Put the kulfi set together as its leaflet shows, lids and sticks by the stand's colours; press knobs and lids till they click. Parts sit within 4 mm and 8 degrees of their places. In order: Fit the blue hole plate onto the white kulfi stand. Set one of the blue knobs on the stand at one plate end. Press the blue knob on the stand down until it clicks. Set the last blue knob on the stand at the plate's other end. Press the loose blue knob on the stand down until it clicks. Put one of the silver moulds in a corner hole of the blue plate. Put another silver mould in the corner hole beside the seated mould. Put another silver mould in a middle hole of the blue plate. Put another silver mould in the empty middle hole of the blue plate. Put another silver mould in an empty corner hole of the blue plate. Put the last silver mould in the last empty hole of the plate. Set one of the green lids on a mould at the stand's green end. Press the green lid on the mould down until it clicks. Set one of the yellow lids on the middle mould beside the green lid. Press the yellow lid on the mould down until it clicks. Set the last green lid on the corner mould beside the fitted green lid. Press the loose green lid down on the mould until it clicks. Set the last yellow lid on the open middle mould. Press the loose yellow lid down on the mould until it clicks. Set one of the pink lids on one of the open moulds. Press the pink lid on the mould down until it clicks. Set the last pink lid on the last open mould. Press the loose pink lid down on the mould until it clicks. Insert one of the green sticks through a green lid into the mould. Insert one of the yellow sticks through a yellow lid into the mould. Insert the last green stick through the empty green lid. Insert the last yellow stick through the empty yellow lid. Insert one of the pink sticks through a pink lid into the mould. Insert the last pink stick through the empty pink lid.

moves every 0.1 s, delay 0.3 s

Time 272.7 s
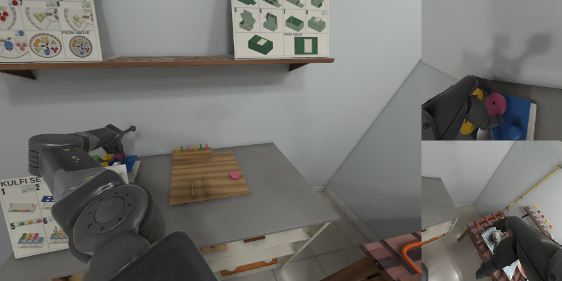C536 R608520243500600500576500565096t515488623i521606624m504606625r487607622l472604602e614523173 L366639407500600500583500444048t515486625i523423625m507423625r490457556l478458551e401561320 E550535

Lt500501500i500497500m500497500
Lt500502500i500497500m500497500
Lt500503500i500497500m500496500r500501502l500501501
Lt500502500r500501504l500501504
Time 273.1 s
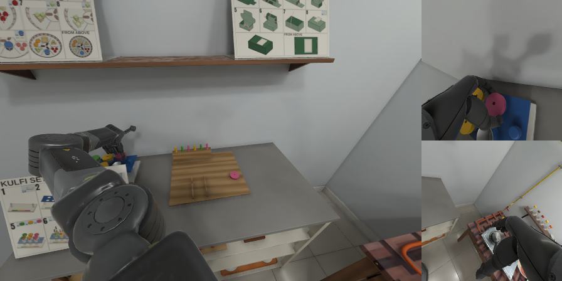C536 R608520243500600500576500565096t515488623i521606624m504606625r487607622l472604602e614523173 L366639407500600500583500444052t515488625i524421625m507421626r490457556l478458551e401561320 E550535

Lr500502507l500501503
Li500499500r500501506l501501505
L502496499t500499500l500500503
L502490499r500500502l500500503
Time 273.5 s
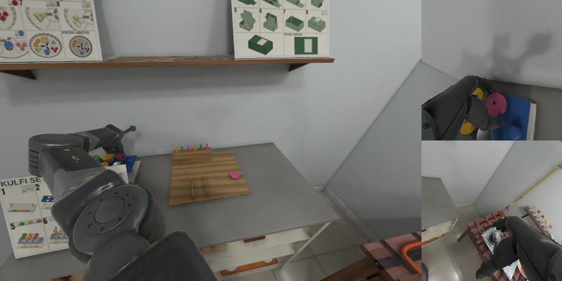C536 R608520243500600500576500565096t515488623i521606624m504606625r487607622l472604602e614523173 L366639407500600500583500444058t515490625i524418625m507417626r490459559l478459553e401561320 E550535

L502487500r500500502
L503490500r500500502
L503494500l501500501
hold
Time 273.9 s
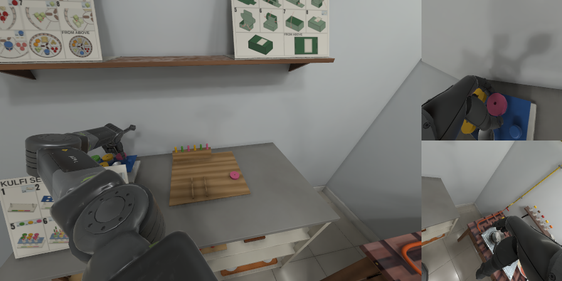C536 R608520243500600500576500565096t515488623i521606624m504606625r487607622l472604602e614523173 L366637407500600500583500444058t515490625i524417625m507417626r490460564l478460557e400561319 E550535

L502498500
Ll500501501
Lt500495500i500506500m500506500
Lt500490500i500511500m500512500
Lt500489500i500512500m500513500
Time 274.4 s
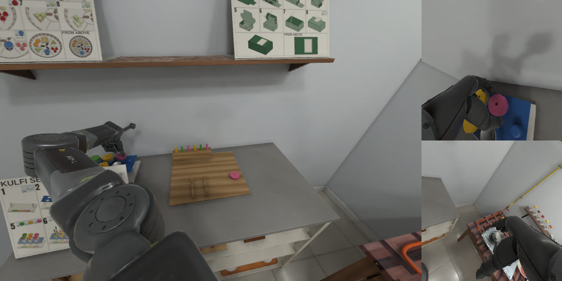C536 R608520243500600500576500565096t515488623i521606624m504606625r487607622l472604602e614523173 L367635407500600500583500444058t515490625i524417625m507417626r490460566l479460559e400560319 E550535

Lt500489500i500512500m500513500
Lt500489500i500505500m500506500
Lt500496500i500505500m500504500
Lt500498500i500501500
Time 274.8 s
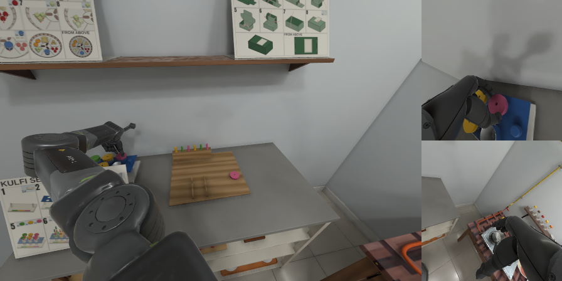C536 R608520243500600500576500565096t515488623i521606624m504606625r487607622l472604602e614523173 L367635407500600500583500444036t515480625i524429625m507430626r490460566l478461559e400560319 E550535

Lt500496499i500504500m500504499
L501500500t500498500i500502500m500501500
L501501500i500501500
L502504500m500499500
L502507500
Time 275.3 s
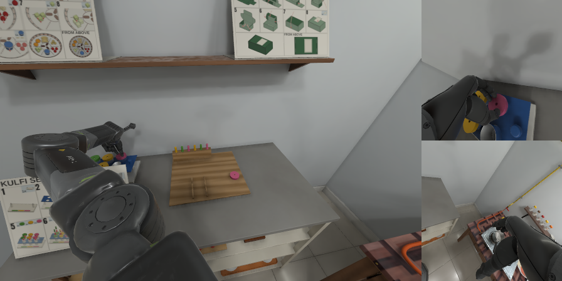C536 R608520243500600500576500565096t515488623i521606624m504606625r487607622l472604602e614523173 L367635407500600500583500444022t515472625i524435626m507436626r490460566l478461559e400560319 E550535

L502510500
L501513499t500499499
L501514500m500499500
hold
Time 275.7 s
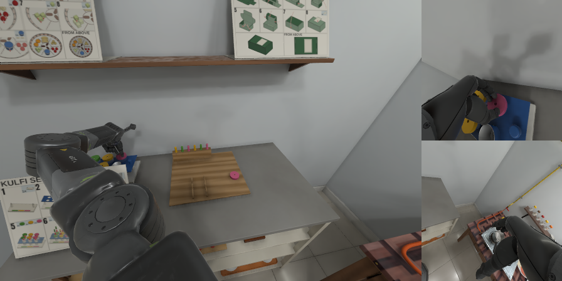C536 R608520243500600500576500565096t515488623i521606624m504606625r487607622l472604602e614523173 L366637407500600500583500444020t515471625i524436625m507436625r490460566l478461559e400561320 E550535

hold
Lt500498500i500501500m500501500
Lt500493499i499503499m500503499r500500498l501500499
L500511500t501491498i499504499m499504499l501500498
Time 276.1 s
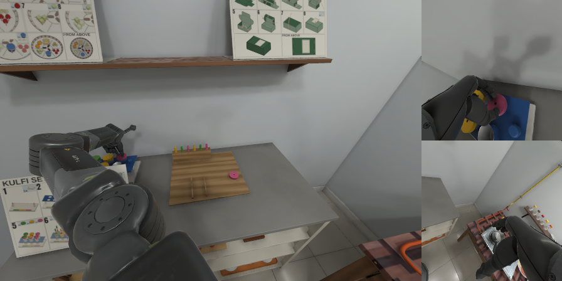C536 R607520243499600501576500565096t515488623i521606624m504606625r487607622l472604602e613523175 L366637408500600502583501444020t515471624i524435625m507435625r490460566l478461559e400561322 E550535

L500501500t501494499i500503500m500502500
L502488500t500501500i500499500m500496501r500500501l500500501
L511473499t500514501i500490500m500487501r500500502e491494487
L524463497t499520502i500484501m500483501l500500502
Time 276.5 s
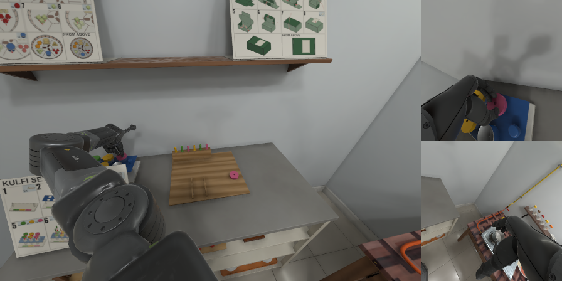C536 R607520244499600501576500565096t515488623i521606624m504606625r487607622l472604602e613523175 L366637408500600501583500444017t515469623i523435625m506439624r490460564l479461558e399561321 E550535

L540473494t500521501i500482500m500481500
L553489492
L559502493
L559506495i500498500m500498500
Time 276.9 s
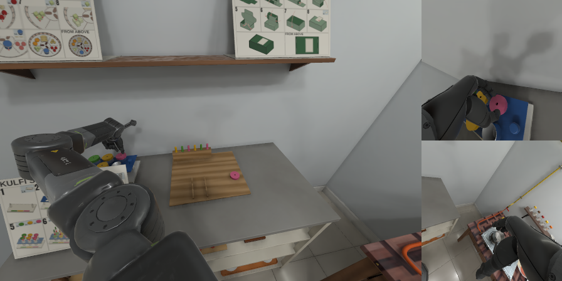C536 R608519243500600500576500565096t515488623i521606624m504606625r487607622l472604602e614523173 L373627406500600500583500444043t515482625i524424626m506424625r490460566l479461559e398558314 E550535

L559506495
L558505494e506502511
L558504493e508504513
L559504493
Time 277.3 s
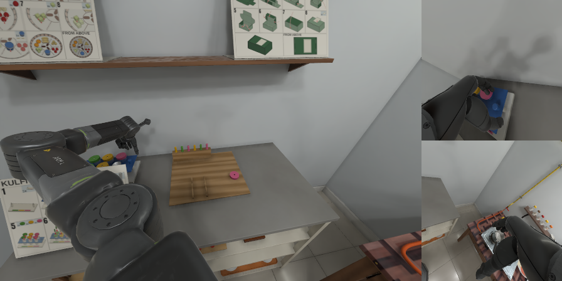C536 R608520243500600500576500565096t515488623i521606624m504606625r487607622l472604602e614523174 L392628405500600501583501444062t515492625i524415625m506414625r490460566l479461560e397557316 E550535

L558505493
L559505494
L558505494
L559505494
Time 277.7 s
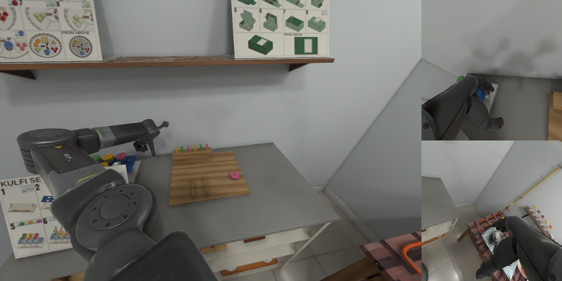C536 R608520243500600500576500565096t515488623i521606624m504606625r487607622l472604602e614523173 L415630402500600501583501444063t515492624i524414625m506414625r490460566l479461560e401558320 E550535

L558505493
L558504493
L557504493
L557504493500501499500
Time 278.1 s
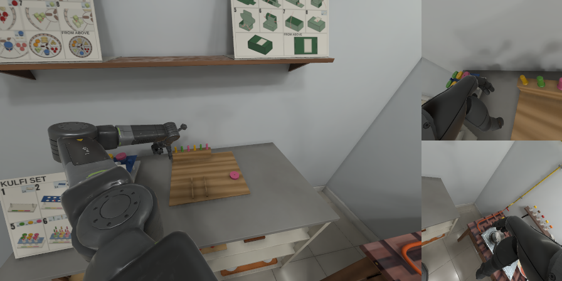C536 R608520243500600500576500565096t515488623i521606624m504606625r487607622l472604602e614523173 L438632400500600501583500444063t515492624i524414625m506414625r490460566l479461560e408558330 E550535

L558505493
L558504493
L557504493e544501524
L557504493e546501521
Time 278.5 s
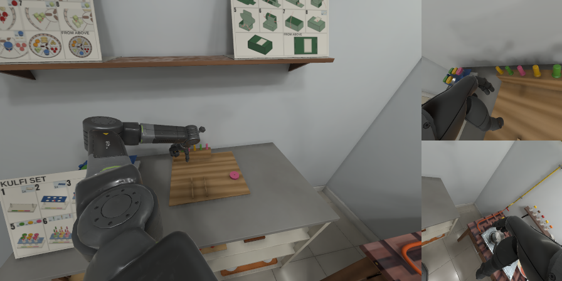C536 R608520243500600500576500565096t515488623i521606624m504606625r487607622l472604602e613523173 L461634397500600500582500443063t515492624i524414625m506414625r490460566l479461560e420560341 E550535

L558504493
L558505492
L557504493
L557504493
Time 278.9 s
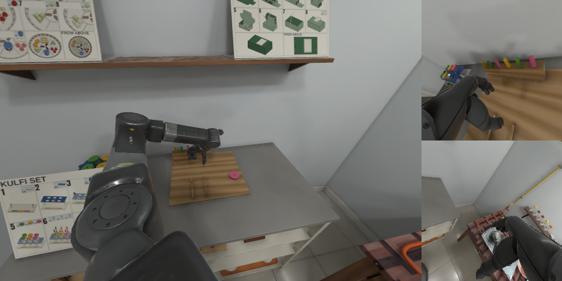C536 R607520243500600500576500565096t515488623i521606624m504606625r487607622l472604602e613523173 L484637395500600501582500443063t515492624i524414625m506414625r490460566l479461560e438561351 E550535

L556504493
L555504492
L551505493e550507498
L543507494e544505496
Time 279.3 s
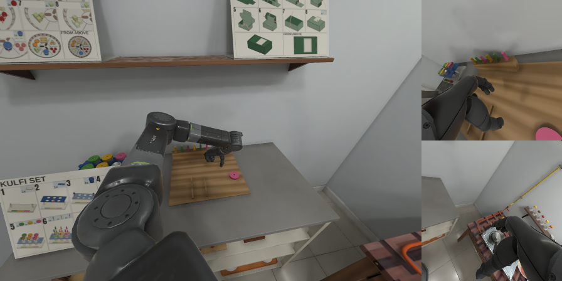C536 R607520243500600500576500565096t515488623i521606624m504606625r487607622l472604602e613523173 L508639393500600500582500443063t515492624i524414625m506414625r490460566l479461560e458564356 E550535

L530509495
L518512497
L508511499
L502509499
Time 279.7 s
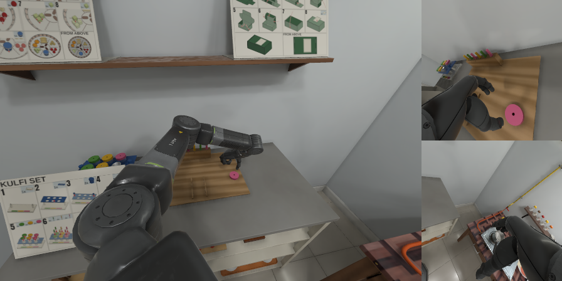C536 R607520243500600500576500565096t515488623i521606624m504606625r487607622l472604602e613523173 L529642390500600500582500443063t515492624i524414625m506414625r490460566l479461560e478567356 E550535

L499506499
L499503499
L499501500
L500501500
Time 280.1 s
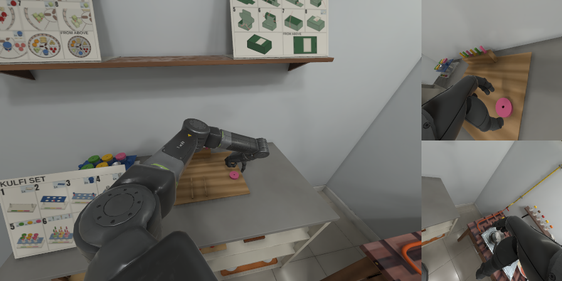C536 R607520243499600500576500565096t515488623i521606624m504606625r487607622l472604602e613523173 L534646390500600500582500443063t515492624i524414625m506414625r490460566l479461560e484569355 E550535

hold
hold
hold
hold
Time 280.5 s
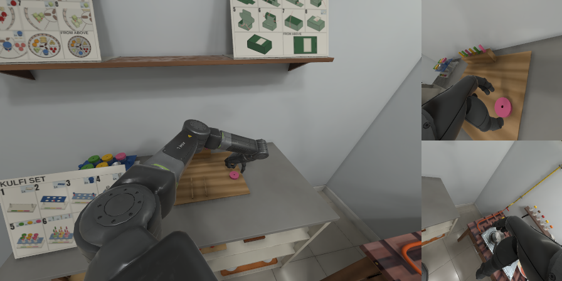C536 R607520243499600500576500565096t515488623i521606624m504606625r487607622l472604602e613523173 L534648390500600500582500443063t515492624i524414625m506414625r490460566l479461560e484570355 E550535

hold
L498499499
L497499499
L497499499
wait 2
L500508499
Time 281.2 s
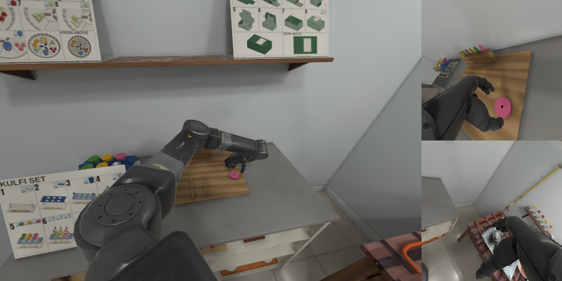C536 R607520243499600500576500565096t515488623i521606624m504606625r487607622l472604602e613523173 L533648390500600500582500443063t515492624i524414625m506414625r490460566l479461560e484570355 E550535

L500517499
L500523499
L499522500500500500500t500497500i500503500m500503500
L499519499t500495500i500505500m500505500
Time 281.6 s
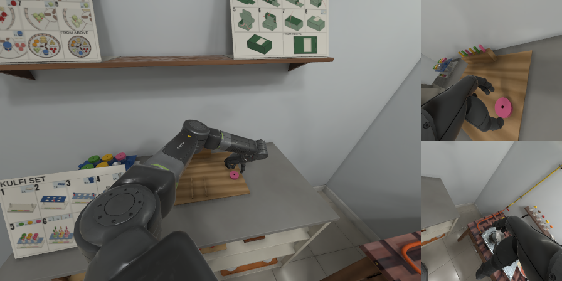C536 R607520243499600500576500565096t515488623i521606624m504606625r487607622l472604602e613523173 L533650390500600500582500443063t515492624i524414625m506414625r490460566l479461560e485572354 E550535

L499514499t500495500i500505500m500505500
L499507499500500500500t500496500i500505500m500505500
Lt500496500i500505500m500505500
L500499500t500496500
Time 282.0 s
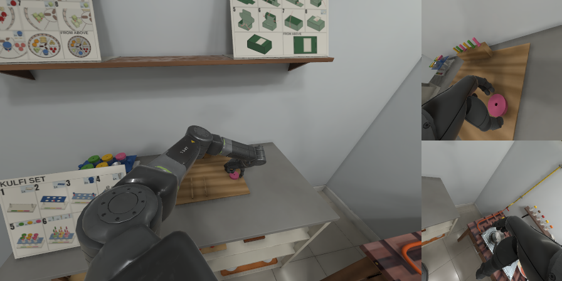C536 R607520243499600500576500565096t515488623i521606624m504606625r487607622l472604602e613523173 L533658390500600500582500443058t515490625i524417625m506417625r490460566l479461560e486576353 E550535

Lt500495500i500502500
Lt501482497i499508499m500507498r500500498l500500498
L499499499t502470493i499514497m500513496r500500497
Lt502473494i499514498l501500497
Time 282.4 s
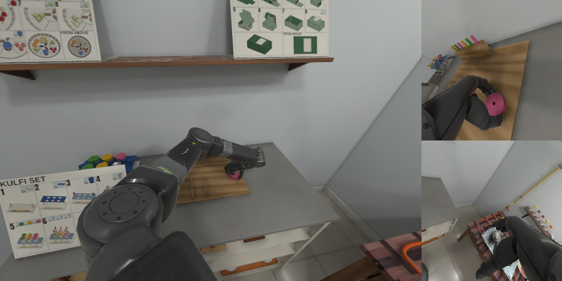C536 R607520243499600500576500565096t515488623i521606624m504606625r487607622l472604602e613523173 L533660390500600500582500443050t515487625i524422625m506422625r490460566l479461560e487577353 E550535

L499492499t501480496i499511498m500510497r500500497
L498480500t501484497i499509499m499507498r500500497l501499497e496487504
L494470502500503500500t501487498i499507499m499506499r500500497
L489466504500509500500t501489499i499506500m500504500r500500497l500500498
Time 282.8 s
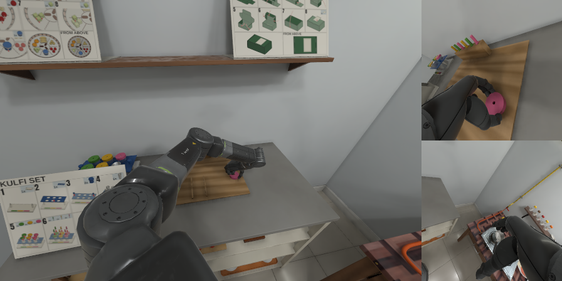C536 R607520243499600500576500565096t515488623i521606624m504606625r487607622l472604602e613523173 L533660390500600500582500443046t515484624i524422625m507423625r490460563l479461557e487577353 E550535

L484468505500515500500t501490499r500500497l500500498
L480469508500518500500t501491499i499506499l500500498
L478472509500519500500t501492499i499505499m500504499r500499498l500499498
L478474509500519500500
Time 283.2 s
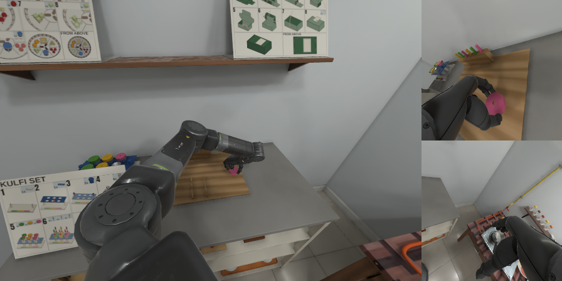C536 R607520243499600500576500565096t515488623i521606624m504606625r487607622l472604602e613523173 L530649391500600500577500436048t515485624i524422626m506422625r490460560l479460554e482571355 E550535

L478474509500520500500l500499499
L477473509500520500500t501490499r499499499l500499499
L478474508500518500500t501489499i500506500m500504499e462485496
L480476507500517500500t500486498i500508499m500507498r499499499
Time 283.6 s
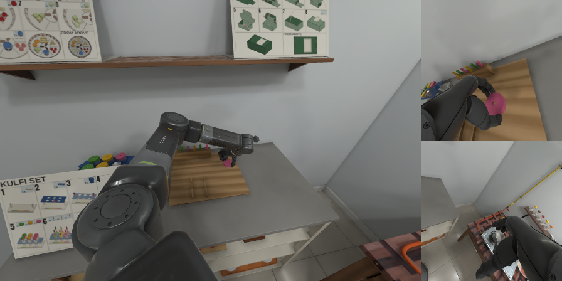C536 R607520243499600500576500565096t515488623i521606624m504606625r487607622l472604602e613523173 L522638395500600500557500418048t515485624i523422625m506423625r491459557l479459552e466564357 E550535

L485481505500514500500m500507499r500498499
L488487503500510500500
L493491502500506500500
Lt501488499m500506499
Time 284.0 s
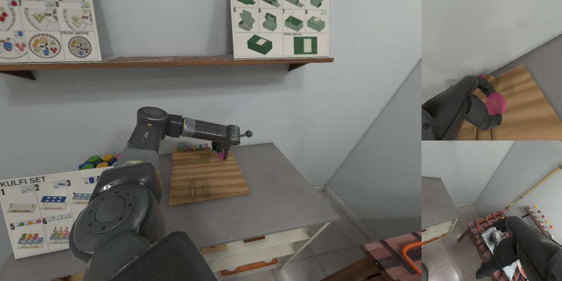C536 R607520243499600500576500565096t515488623i521606624m504606625r487607622l472604602e613523173 L513628398500600500533500406047t515485624i524423625m506423625r490458556l478458551e448558355 E550535

Lt501489499m500505499
Li499506500
Lt501489499
hold
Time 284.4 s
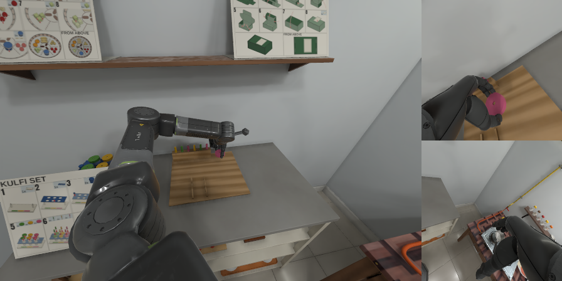C536 R607520243500600500576500565096t515488623i521606624m504606625r487607622l472604602e613523173 L511626399500600500528500404047t515485624i524423625m506423625r490457556l478458551e444558354 E550535

Lt501490499m500504499
Lt501491499i499505499
L501499499t501492499m500503499
Lr500501501l500500501
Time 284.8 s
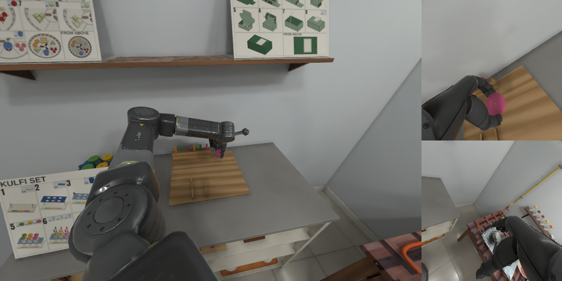C536 R607520243500600500576500565096t515488623i521606624m504606625r487607622l472604602e613523173 L511626399500600500528500404048t515486624i524423626m506423625r490457556l478458551e444558354 E550535

Lt501490499
Lt501488499i500506499m500505499
Lt501487499r500499500
Lr500499499l500500499 B500500501
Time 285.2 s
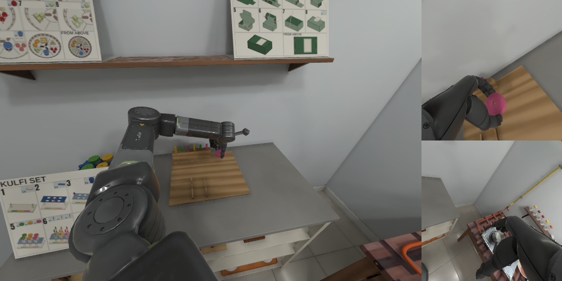C536 R607520243500600500576500565096t515488623i521606624m504606625r487607622l472604602e613523173 L512626399500600500528500404048t515486624i523423626m506423625r490457556l478458551e445558354 E550535

Li499507499 B496503509
B488509525
B479516542
Lt501489498i499506499 B472521556
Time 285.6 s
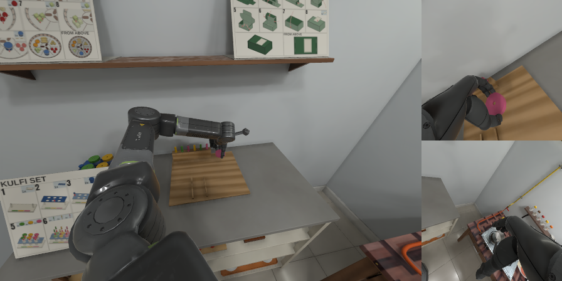C536 R607520243499600500576500565096t515488623i521606624m504606625r487607622l472604602e613523173 L512626399500600500528500404047t515485625i524423625m506423625r490457556l478458551e445558354 E550535

Lt501489499 B468524564
Lt500490499m500504499 B467524567
Lt500488499m500505499 B469523564
B472520557
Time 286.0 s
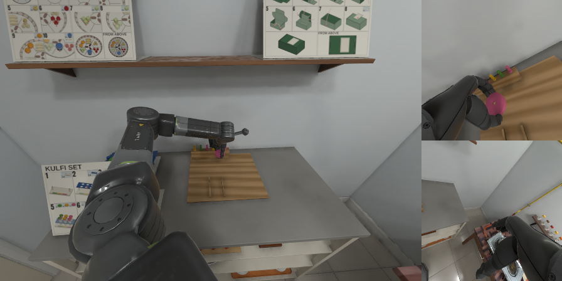C536 R606520243499600500576500565096t515488623i521606624m504606625r487607622l472604602e612523170 L510626399500600500528500404047t516486624i524423625m506423625r490457556l478458551e448558355 E550535

B479516544
B487510528
hold
hold
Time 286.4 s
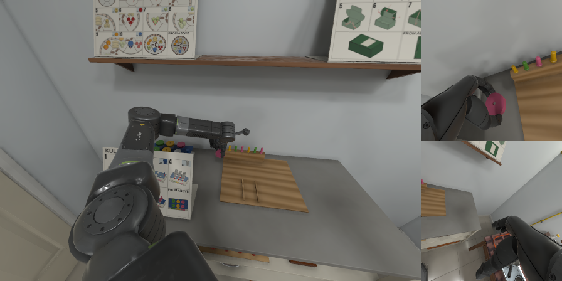C536 R608520243500600500576500565096t515488623i521606624m504606625r487607622l472604602e615524172 L512626399500600500528500404047t515486625i523423625m506423625r490457556l478458551e446557354 E550535

hold
hold
hold
hold
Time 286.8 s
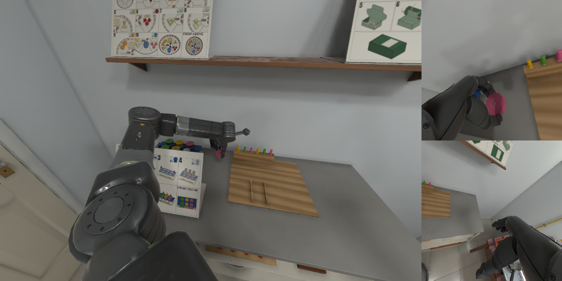C536 R608520243500600500576500565096t515488623i521606624m504606625r487607622l472604602e614524173 L512626399500600500528500404047t515486625i523423625m506423625r490457556l478458551e445558354 E550535

hold
hold
hold
L489498504500498500500
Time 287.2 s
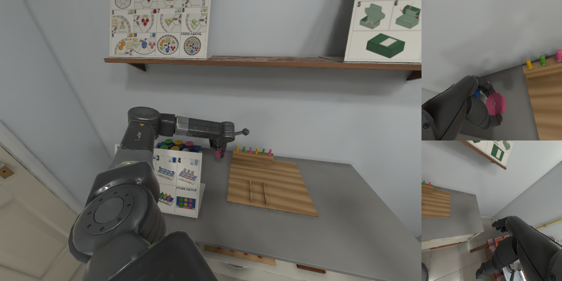C536 R607520243500600500576500565096t515488623i521606624m504606625r487607622l472604602e613523173 L512626399500600500528500404047t515486625i523423625m506423625r490457556l478458551e445558354 E550535

L474497510500495500500
L458497516500492500500
L451496520500491500500
L446496522500490500500
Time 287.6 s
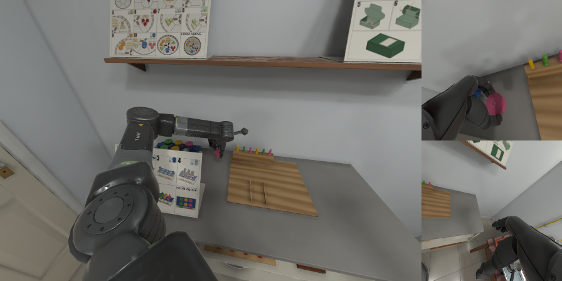C536 R607520243499600500576500565096t515488623i521606624m504606625r487607622l472604602e613523173 L508626400500600500530500405047t515486625i523423625m506423625r490457556l478458551e443558353 E550535

L446495522501490500500
L446495522501489500500
L448496521500490500500
L451498520500490501500
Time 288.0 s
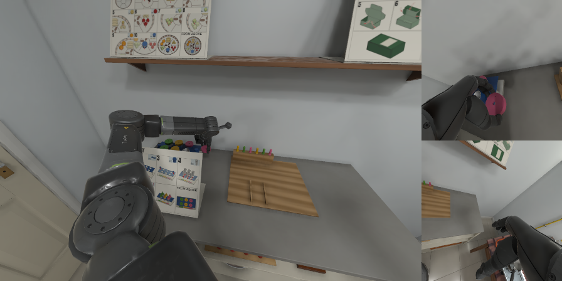C536 R607520243500600500576500565096t515488623i521606624m504606625r487607622l472604602e613523173 L486625410500600500544500410047t515486625i523423625m506423625r490457556l478458551e430558348 E550535

L457499517501491501500
L469504513501493500500
L481509507
L491510503
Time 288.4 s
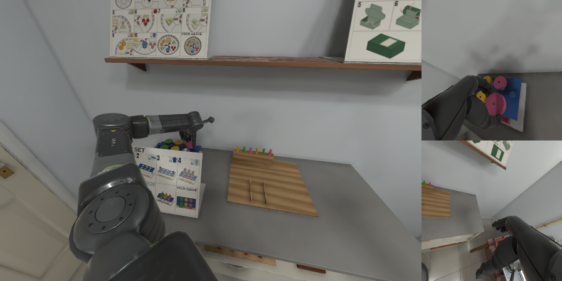C536 R607520243500600500576500565096t515488623i521606624m504606625r487607622l472604602e613523173 L468624417500600500554500416047t515486625i523423625m506423625r490457556l478458551e425559344 E550535

L497508500
L501505499
L501504499
hold
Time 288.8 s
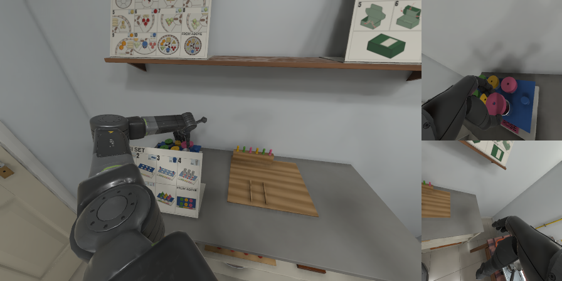C536 R608520243500600500576500565096t515488623i521606624m504606625r487607622l472604602e614523173 L461628420500600500558500419047t515486625i523423625m506423625r490457556l478458551e423559343 E550535

L500501499
hold
hold
hold
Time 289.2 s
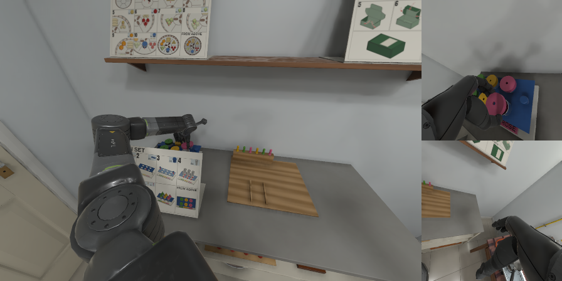C536 R608520243500600500576500565096t515488623i521606624m504606625r487607622l472604602e613523173 L461630420500600500558500419047t515486625i523423625m506423625r490457556l478458551e423559343 E550535

L500501500497500499500
L499504501495500497500
L498506502494500496500
L497507502494500495500
L497507502493500495500
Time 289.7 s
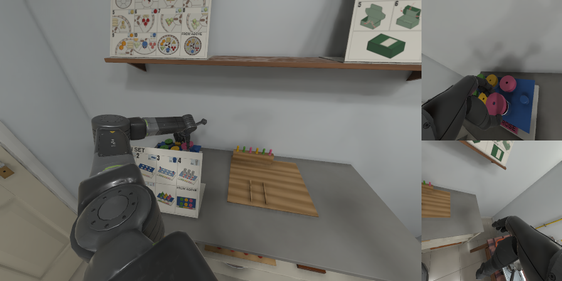C536 R608520243500600500576500565096t515488623i521606624m504606625r487607622l472604602e613523173 L460630420500600499558499419047t515486625i523423625m506423625r490457556l478458551e423559344 E550535

L497507502493500495500
L499505502494500496500
L499504501496500497500
L500504500498500498500
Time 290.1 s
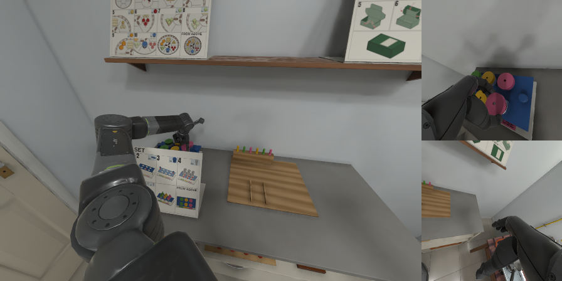C536 R608520243500600500576500565096t515488623i521606624m504606625r487607622l472604602e613523173 L459633421507599490558487419047t515486625i523423625m506423625r490457556l478458551e425560344 E550535

L500504499
L501502497
L503501495501500501500
L503500494505500504500
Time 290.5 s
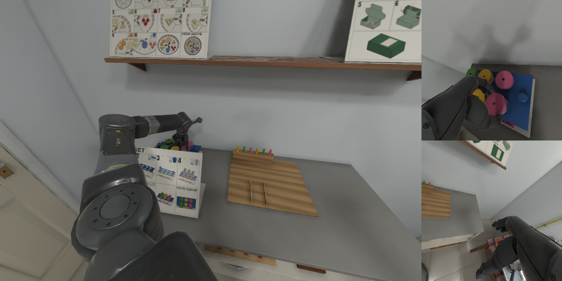C536 R608520243500600500576500565096t515488623i521606624m504606625r487607622l472604602e613523173 L459636422512598483557479420047t515486625i523423625m506423625r490457556l478458551e426560345 E550535

L503501495509500507500
L503501495511500508500
L503502496511500508500
L501502498508500505500
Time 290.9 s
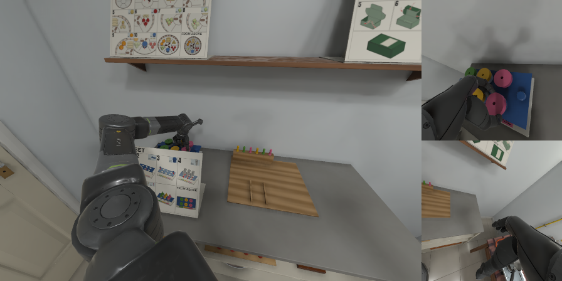C536 R608520243500600500576500565096t515488623i521606624m504606625r487607622l472604602e613523173 L460637421510598486557483420047t515486625i523423625m506423625r490457556l478458551e426560345 E550535

L499503500
hold
hold
hold
